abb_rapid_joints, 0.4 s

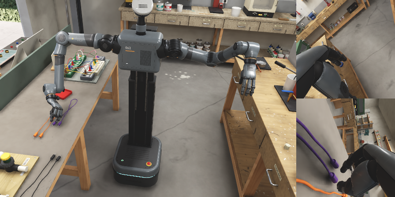R joints 2 97 -65 98 49 40 -28, 443 -491 36, 69 -9 -72, 34 92 21, 9, tips 17 28 123, 25 64 125, 6 44 75, -13 40 67. L joints -30 64 65 106 86 -92 -12, 332 635 359, 0 0 -100, -100 0 0, 96, tips 17 13 122, 29 -106 123, 6 -107 125, -18 -107 121. Torso joints 757. Base. Camera 1568 227 1057, -82 -9 -56, -13 99 5
T_ROB_R: MoveAbsJ [2.5,97.0,-64.6,97.9,49.2,40.4,-28.1], vmax, fine, tool0;
T_ROB_R: g_MoveTo 9.0;
T_ROB_R: Set_thumb [17.0,28.5,123.4];
T_ROB_R: Set_index [25.1,64.3,124.8];
T_ROB_R: Set_middle [5.6,43.7,74.6];
T_ROB_R: Set_ring [-13.1,40.1,66.7];
T_ROB_L: MoveAbsJ [-30.1,64.4,65.3,106.3,86.3,-91.5,-12.5], vmax, fine, tool0;
T_ROB_L: g_MoveTo 96.0;
T_ROB_L: Set_thumb [16.8,12.6,122.0];
T_ROB_L: Set_index [29.1,-106.0,123.5];
T_ROB_L: Set_middle [5.6,-106.9,124.6];
T_ROB_L: Set_ring [-18.0,-107.0,121.0];
Set_torso [756.7];
Set_base [0.0,0.0,0.0];

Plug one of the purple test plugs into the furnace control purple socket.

T_ROB_R: MoveAbsJ [2.8,94.8,-65.0,95.7,48.2,40.5,-27.9], vmax, fine, tool0;
T_ROB_R: Set_thumb [17.0,28.6,123.3];
T_ROB_R: Set_index [24.8,64.3,124.8];
T_ROB_R: Set_middle [5.6,43.1,74.2];
T_ROB_R: Set_ring [-13.3,40.6,66.1];
